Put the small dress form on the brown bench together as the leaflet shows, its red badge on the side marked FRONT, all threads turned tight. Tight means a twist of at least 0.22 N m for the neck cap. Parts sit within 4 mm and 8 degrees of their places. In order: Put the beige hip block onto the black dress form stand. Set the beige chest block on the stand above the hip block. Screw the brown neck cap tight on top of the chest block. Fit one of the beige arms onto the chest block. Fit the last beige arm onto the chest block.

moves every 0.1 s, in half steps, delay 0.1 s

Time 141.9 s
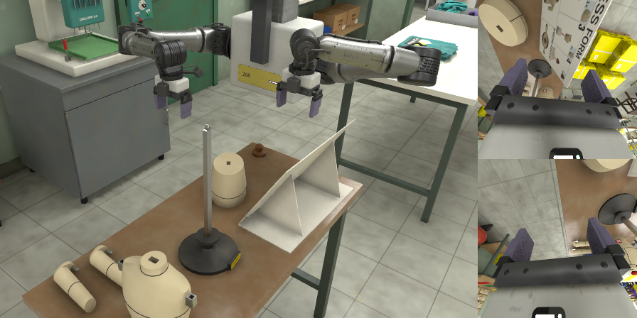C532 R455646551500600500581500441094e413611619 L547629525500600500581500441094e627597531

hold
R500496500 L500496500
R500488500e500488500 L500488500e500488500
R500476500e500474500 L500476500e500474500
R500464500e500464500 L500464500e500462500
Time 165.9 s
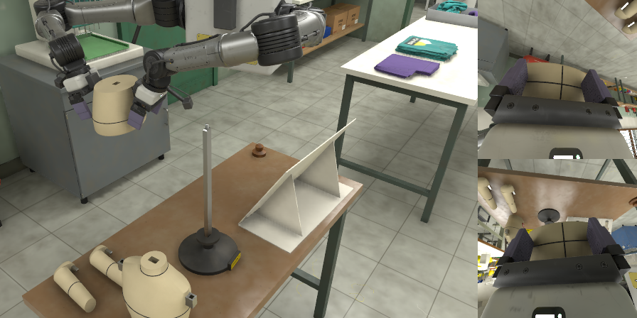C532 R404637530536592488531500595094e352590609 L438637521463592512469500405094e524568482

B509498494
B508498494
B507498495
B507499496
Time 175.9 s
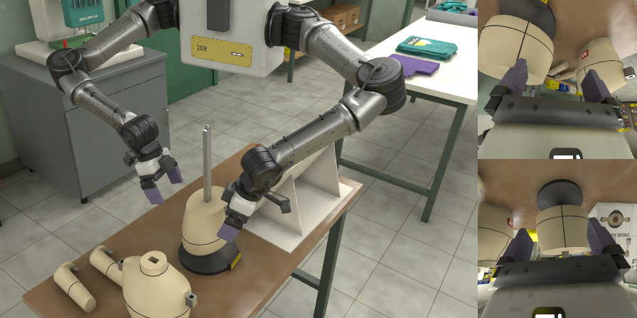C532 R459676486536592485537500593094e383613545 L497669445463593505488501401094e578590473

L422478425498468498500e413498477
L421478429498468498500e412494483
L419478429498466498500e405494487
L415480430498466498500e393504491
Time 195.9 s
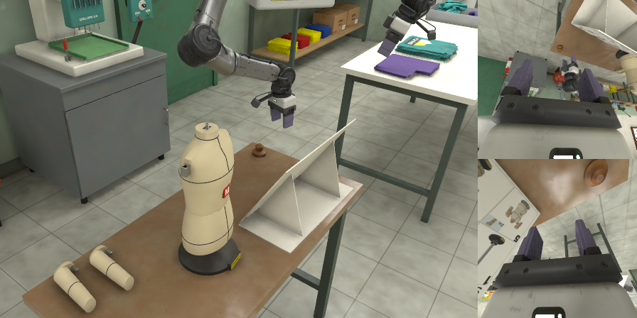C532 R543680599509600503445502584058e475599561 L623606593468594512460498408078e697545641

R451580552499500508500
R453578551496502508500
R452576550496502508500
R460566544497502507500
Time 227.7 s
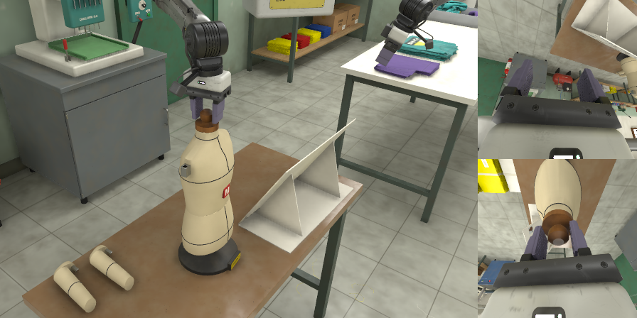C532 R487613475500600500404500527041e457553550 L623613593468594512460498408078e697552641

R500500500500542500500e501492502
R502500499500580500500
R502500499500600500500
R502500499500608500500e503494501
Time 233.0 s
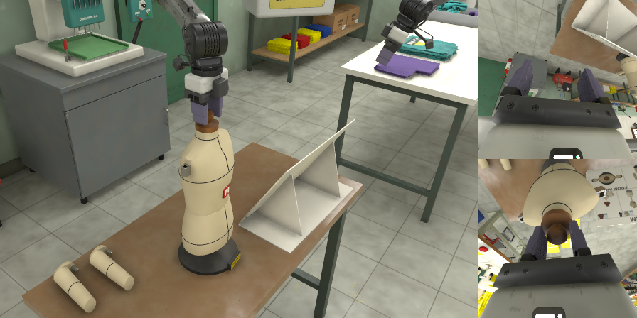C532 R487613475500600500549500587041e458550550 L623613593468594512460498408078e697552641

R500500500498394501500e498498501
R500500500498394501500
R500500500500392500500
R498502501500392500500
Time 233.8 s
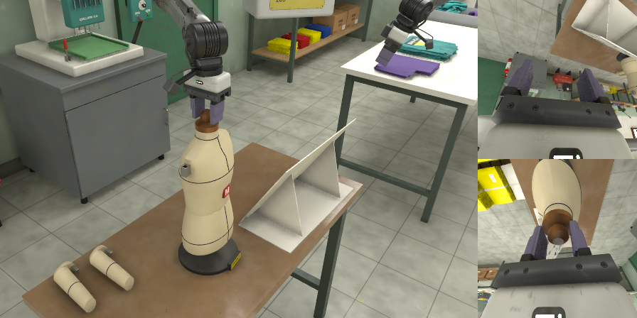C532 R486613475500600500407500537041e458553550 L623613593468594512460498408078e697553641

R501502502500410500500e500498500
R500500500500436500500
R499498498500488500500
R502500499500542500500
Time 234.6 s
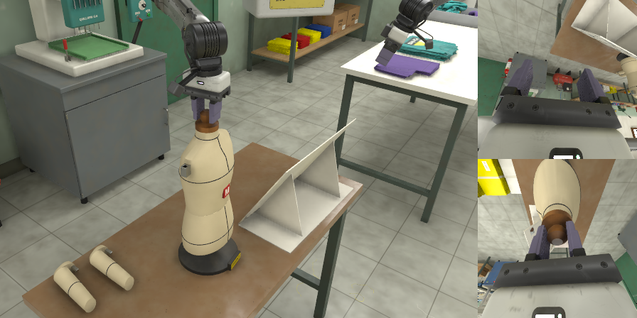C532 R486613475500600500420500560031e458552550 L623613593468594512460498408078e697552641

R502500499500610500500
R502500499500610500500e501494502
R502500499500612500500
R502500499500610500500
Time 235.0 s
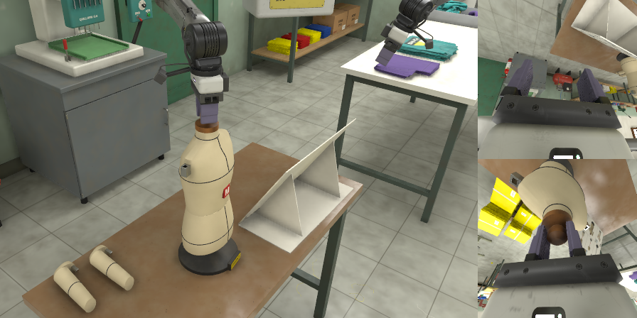C532 R486613475500600500490500600031e458551550 L623613593468594512460498408078e697552641

R502500499500610500500e503492501
R502500499500610500500
R502500499500610500500
R502500499500612500500
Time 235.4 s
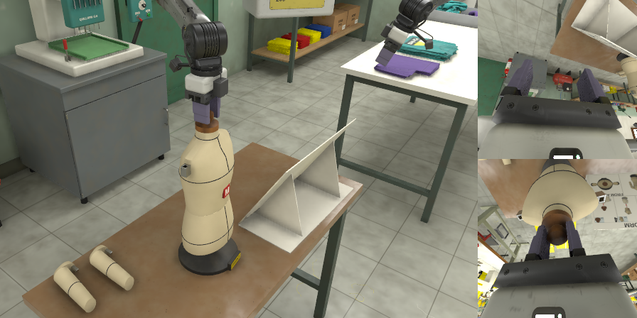C532 R486613475500600500567500575031e458550550 L623613593468594512460498408078e697552641

R502500499500612500500e505490497
R502500499500610500500
R502500499500610500500
R502500499500610500500
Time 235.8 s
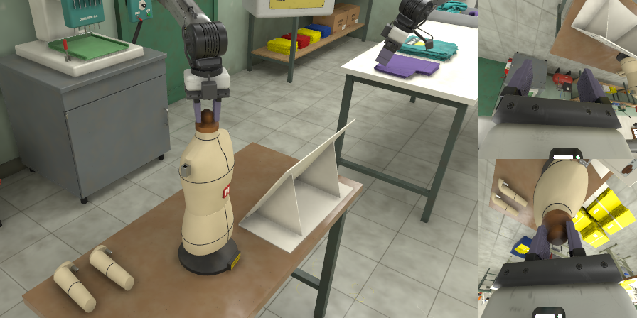C532 R486613475500600500600500501031e459549550 L623613593468594512460498408078e697552641

R502500499500610500500e503492501
R502500499500610500500
R502500499500610500500
R502500499500610500500e504490500
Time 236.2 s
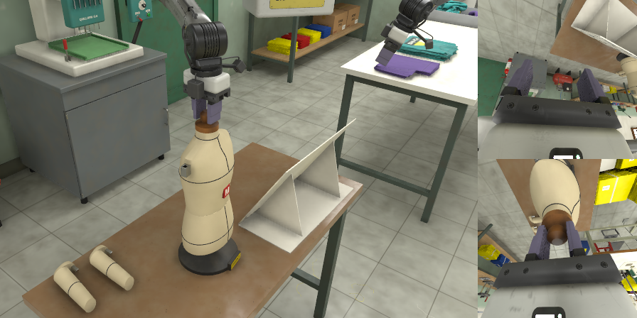C532 R486614475500600500568500427031e459548550 L623613593468594512460498408078e697552641

R502500499500610500500
R502500499500608500490
R502500499500594500500
R502500499500576500500e503494501
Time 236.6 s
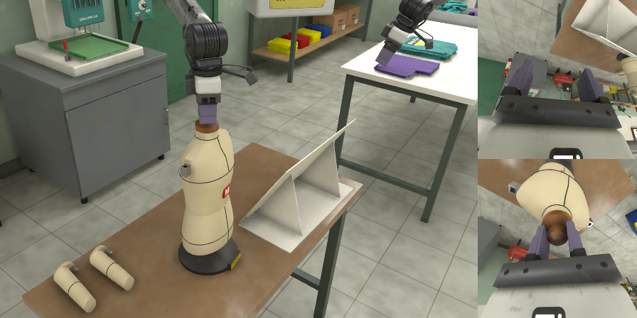C532 R487614475500600500499500400031e460547550 L623613593468594512460498408078e697552641

R500500500500556500500
R500500500500542500500
R498500501500536500500
R498500501500532500500
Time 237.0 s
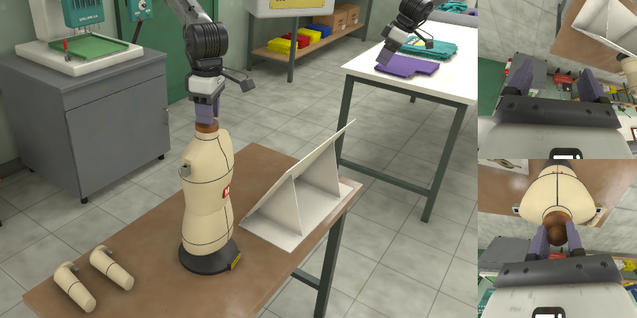C532 R487614475500600500465500406031e460546549 L623613593468594512460498408078e697552641

R500500500500530500500
R500500500500526500500
R500500500500518500500
R500500500500512500500e503492501
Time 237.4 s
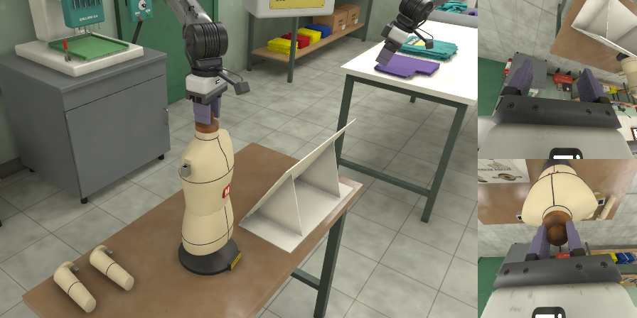C532 R487614475500600500450500413031e460546550 L623613593468594512460498408078e697552641

hold
hold
hold
R500500500500502500518
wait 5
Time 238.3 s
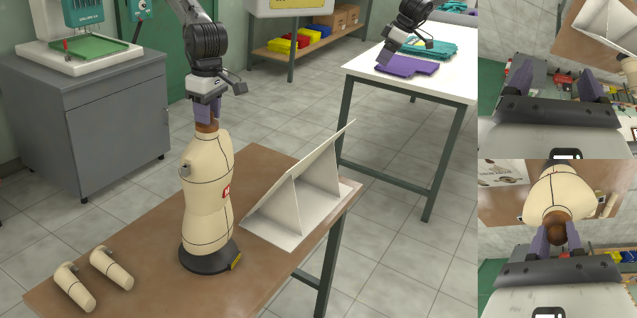C532 R486614475500600500448500414030e460545549 L623613593468594512460498408078e697552641

hold
hold
hold
hold
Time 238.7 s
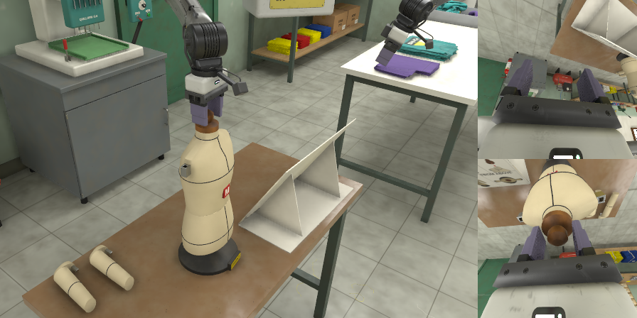C532 R486614475500600500448500415048e460545549 L623613593468594512460498408078e697552641

R500488500
R500464500 L503500501
R500446500 L504500503
R501438502 L504500503
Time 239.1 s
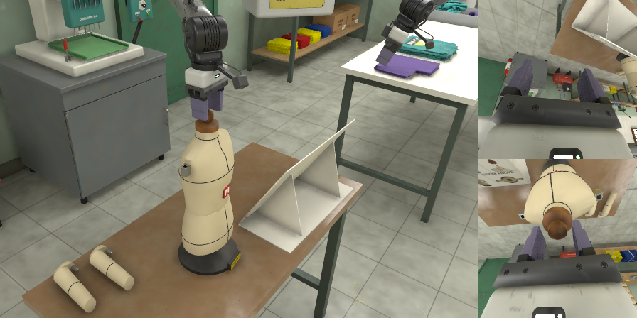C532 R487607475500600500448500415048e459542550 L623613593468594512460498408078e697552642

R503432501 L504500503
R506424499e503462507 L504500503
R507426501e505462506 L504500503
R507436501e508468503 L505500502
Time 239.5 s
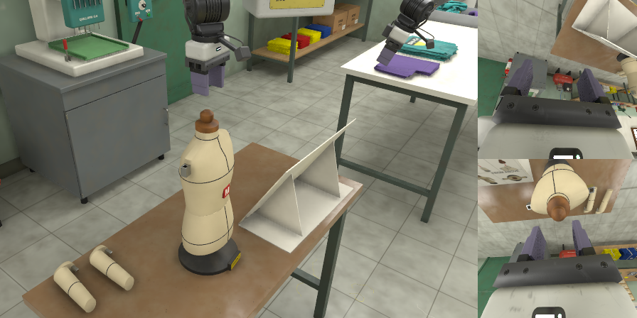C532 R488591475500600500448500415048e459535552 L624613594468594512460498409078e697552643

R505458502
R504480500
hold
hold
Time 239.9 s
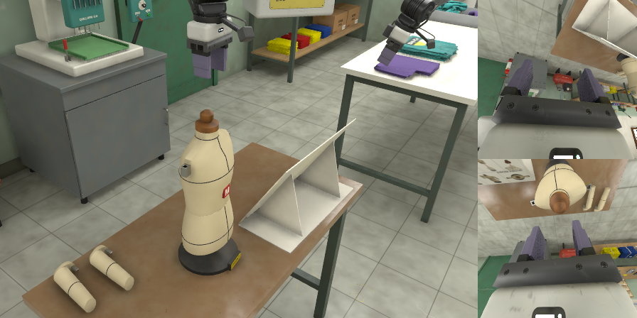C532 R488585475500600500448500415048e460532552 L625613594468594512460498409078e697552643

hold
B502498501
B506492505
B512483511
B519474516
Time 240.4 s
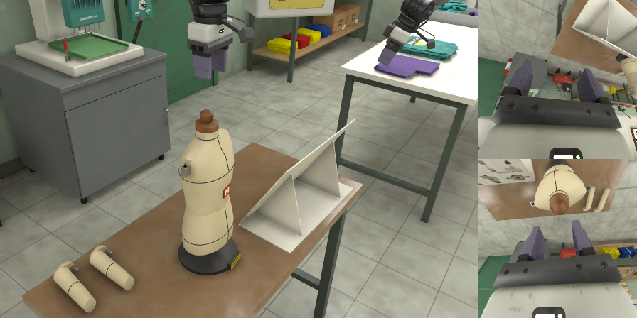C532 R489586473500600500449500414048e459532547 L624613593468594511461498408078e695552642

B525465521
B529458525
B532452529
B534448531
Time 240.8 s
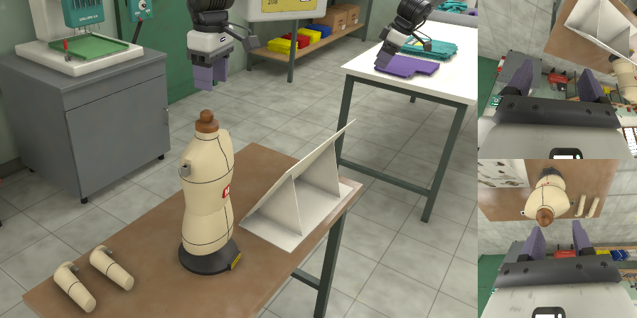C532 R490586457500600500454500411048e457532531 L618613584467594510466498406078e687552638

B534445533
B533442534
B532442533
B529445531
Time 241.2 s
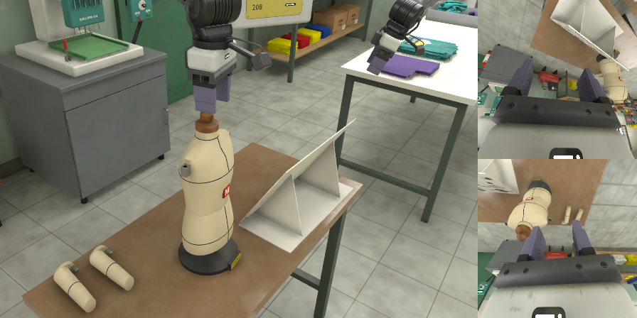C532 R493586427500600500464500407048e451532493 L605613568466594506477498403078e666552628

B524449529
B520454526
B517461522
B513470516
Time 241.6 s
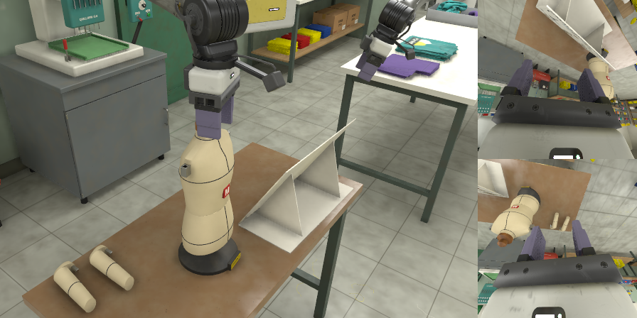C532 R495586406500600500472500404048e448532470 L595613556466594503485498401078e652552622

B508480511
B503490506
hold
hold
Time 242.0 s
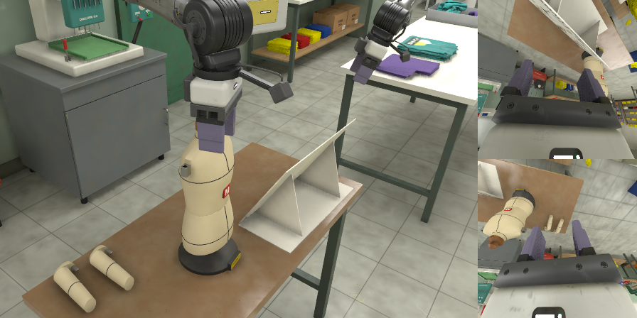C532 R496585399500600500475500403048e447532464 L592613551466594502488498401078e647552620

hold
hold
hold
hold
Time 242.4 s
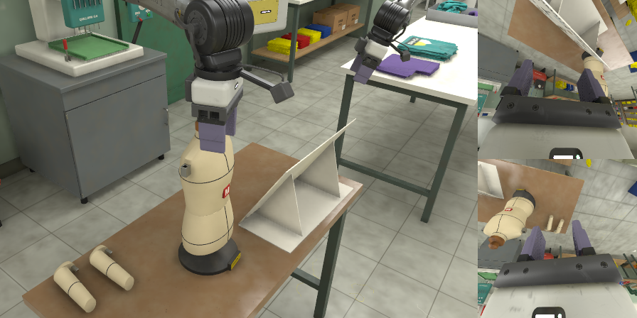C532 R496586399500600500474500403048e447532464 L592613552466594502488498401078e648552620

R485518506500490500516
R469536511502478500500
R456550517504470499500
R454554517502464498500
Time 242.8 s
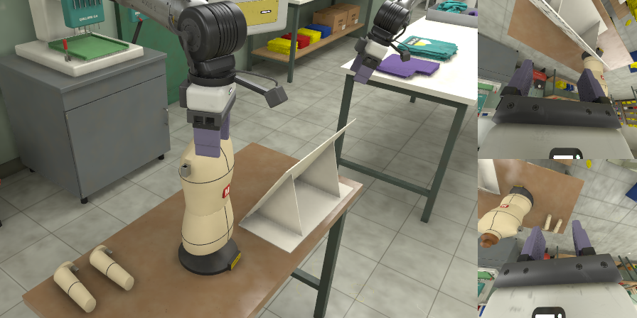C532 R492591401500600501485501401049e440535465 L592613552466594502488498401078e648552620

R450558518502462498500
R450558520504464499500
R452558519504464499500
R454556519502464500500
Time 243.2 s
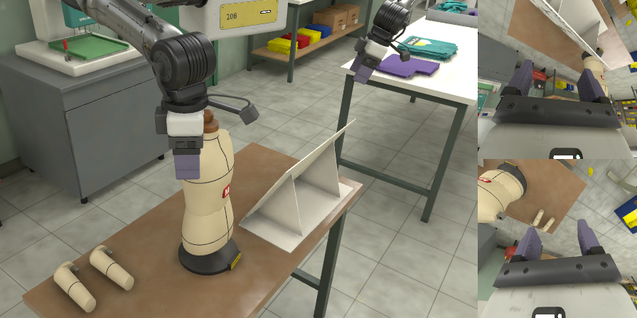C532 R481603405501600503513503401064e429541466 L592613552466594502488498401078e648552620

R454556519502464498500
R456556519504462497500
R457556521504462499500
R459556520502464500500
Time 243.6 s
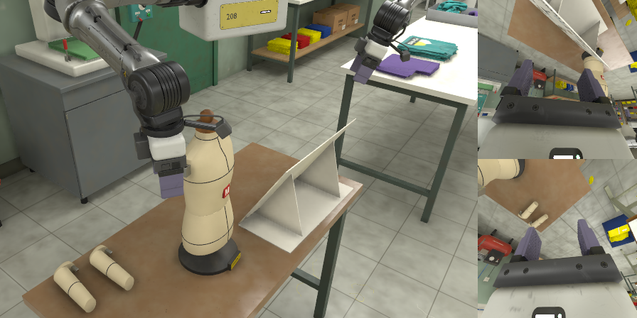C532 R471616409501600506540505409064e421547468 L592613552466594502488498401078e648552620

R459556520502464500500
R461556522502464498500
R461556522502464498500
R461556522504464499500
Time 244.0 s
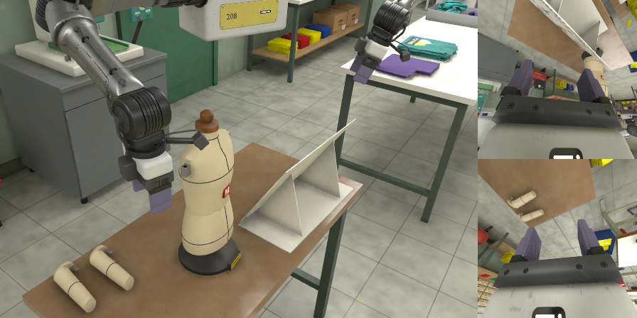C532 R462628414500600507564505423064e415552471 L592613552466594502488498401078e648552620

R463556522504464499500
R465556521502464500500
R465556523502464500500
R467556523502462498500
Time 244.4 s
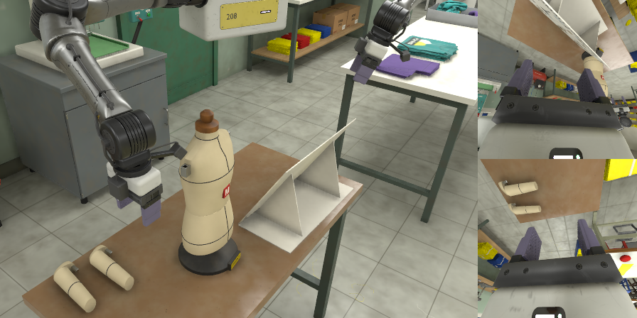C532 R454640419498600509582507444064e411557473 L592613552466594502488498401078e648552620

R469556525504462497500
R469556525504464499500e495512505
R469556525502464500500
R471556525502464498500
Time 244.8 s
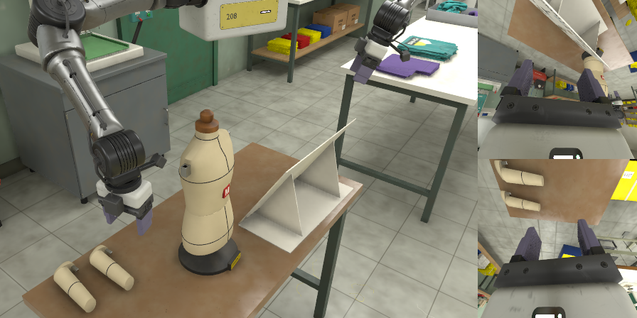C532 R447653424497599511595507469064e410561474 L592613552466594502488498401078e648552620

R471556525502464498500e491530507
R473556524502464500500e491530509
R474556526502464500500e495526507
R476554526502462498500e500522502
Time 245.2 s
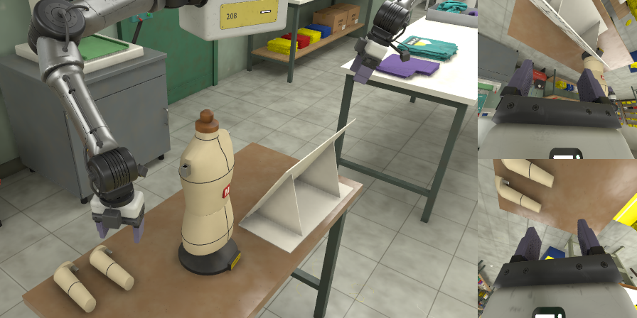C532 R442664429495599511600506493064e408565475 L592613552466594502488498401078e648552620

R476554526502462498500
R478556528502464500500
R480556527504464499500
R480554527504464499500
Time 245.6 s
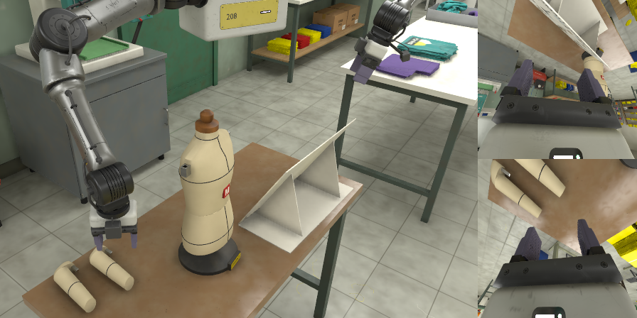C532 R436677435493599511597505525064e409572476 L592613552466594502488498401078e648552620

R480554527502464498500
R482556529502464498500
R482556529502464500500
R482556529502464500500
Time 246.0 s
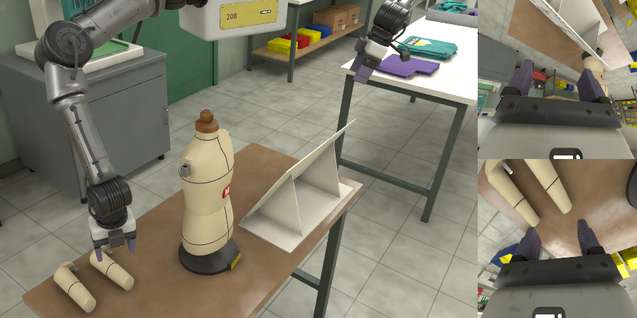C532 R432690442491599511586502551064e411578477 L592613552466594502488498401078e648552620

R482556529502464498500e516532500
R482556529502464498500
R484550525502468500500
R487540520502476500500
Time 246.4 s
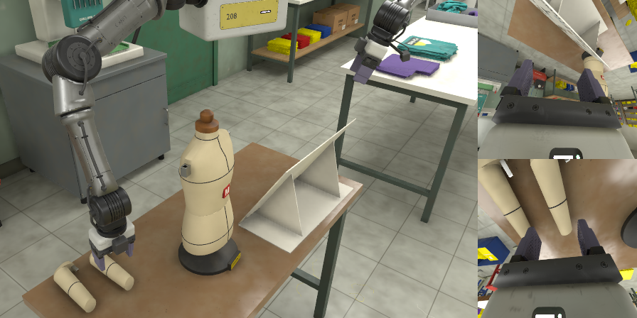C532 R428702448489599510569501572064e414585477 L592613552466594502488498401078e648552620

R494522511500486500500
R496508503
R498500500500500500500
hold
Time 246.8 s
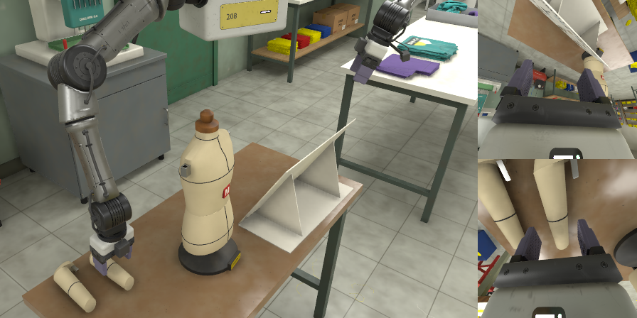C532 R426706450488599509562500578064e414587478 L592613552466594502488498401078e648552620

R500500500
hold
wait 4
R502500502
hold
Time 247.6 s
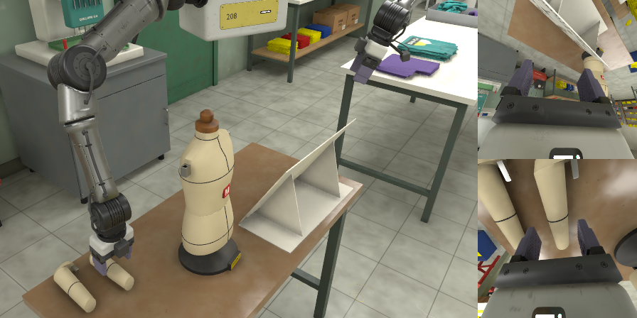C532 R427706450488599509563500578064e414587478 L592613552466594502488498401078e648552620

hold
hold
R498524500
R498550502
R501564506
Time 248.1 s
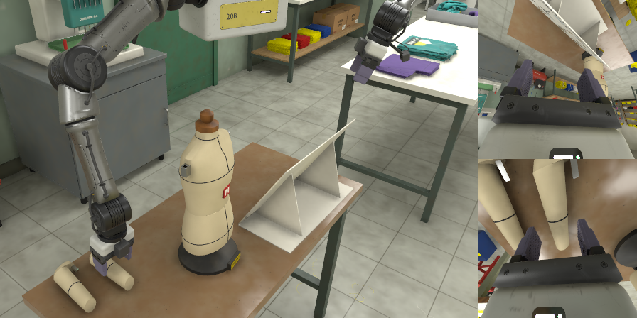C532 R426710450488599509563500578064e417592479 L592613552466594502488498401078e648552620

R500560502
R500536500
R500512500
hold
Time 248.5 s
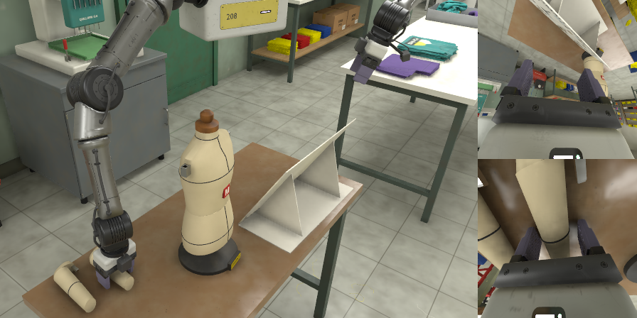C532 R427720451488599510563500578064e422601481 L592613552466594502488498401078e648552620

R500500498500500500463
hold
hold
hold
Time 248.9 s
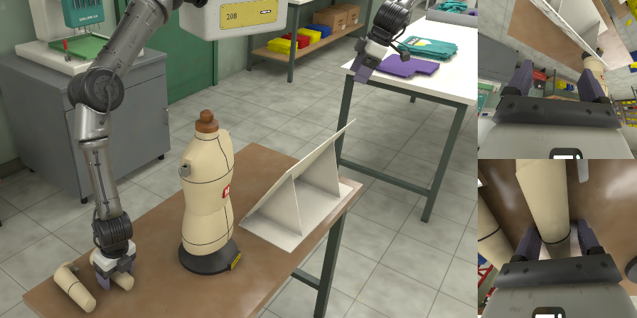C532 R427720451488599509563500578061e422601481 L592613552466594502488498401078e648552620

hold
hold
hold
hold
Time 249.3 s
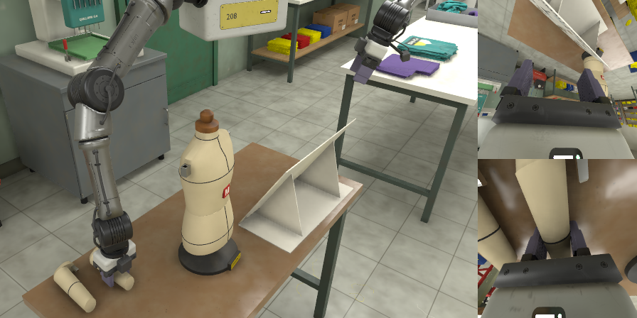C532 R427720451488599509563500578039e422601481 L592613552466594502488498401078e648552620

R500498500
R500490500
R500480500
R498470500e488466486
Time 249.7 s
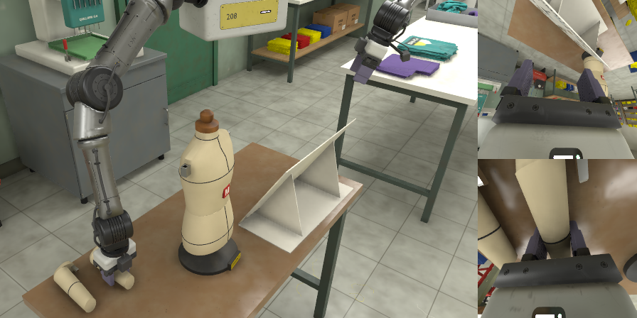C532 R427718451488599509563500578039e420599481 L592613552466594502488498401078e648552620

R498464500
R500462498
R500462500
R500474500
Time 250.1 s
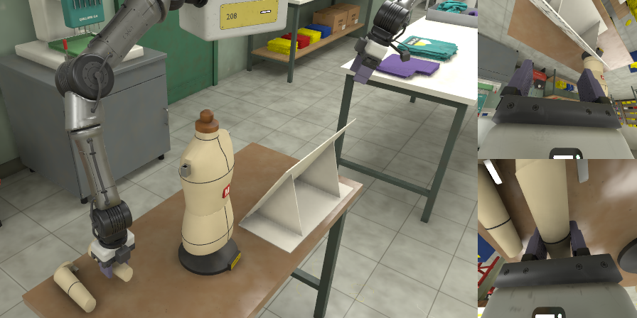C532 R426710451488599509563500578039e416590478 L592613552466594502488498401078e648552620

hold
hold
hold
hold
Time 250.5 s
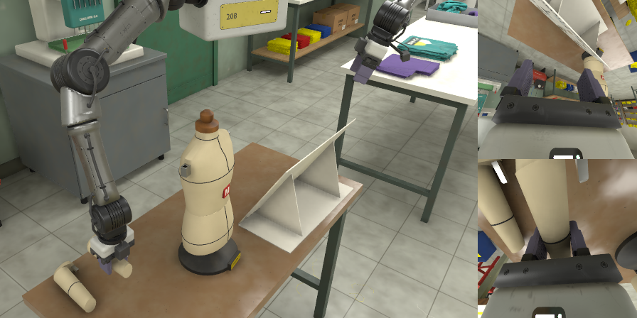C532 R427708451488599509563500578039e416589478 L592613552466594502488498401078e648552620

R499492494495490505500
R500484490489482508500e490486500
R500478484486476512500e481486505
R498476484482474515500e482486503
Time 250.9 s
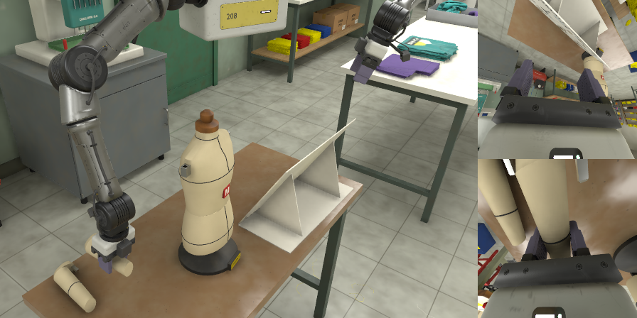C532 R426706449482598501553509584039e414587478 L592613552466594502488498401078e648552620

R500474484480472515500
R500474484480470515500
R500476484482470515500
R498478484482472515500
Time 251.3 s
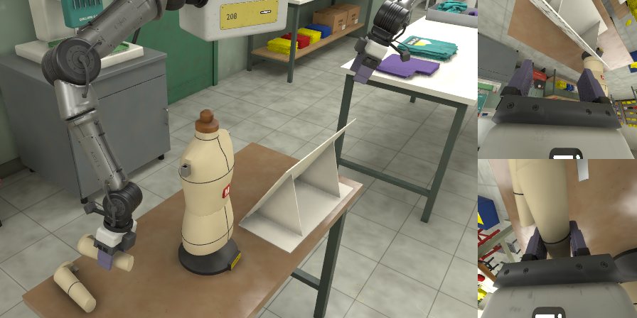C532 R426700445473595482532526591039e411583478 L592613552466594502488498401078e648552620

R500478486482472515500
R500478486482470515500
R500478486480470515500
R498480486480472515500
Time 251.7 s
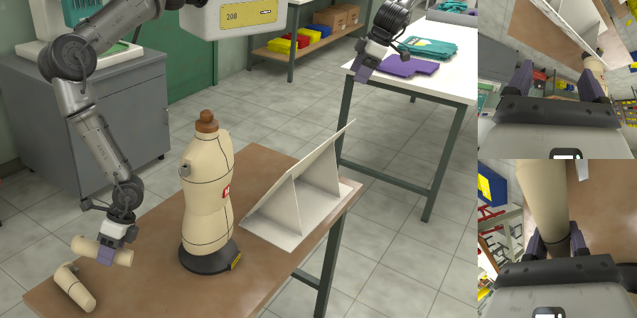C532 R426695442469588463508541591039e409582479 L592613552466594502488498401078e648552620

R500480490482472515500
R501480492482472515500e484502513
R503478493482470515500
R503478495480470515500
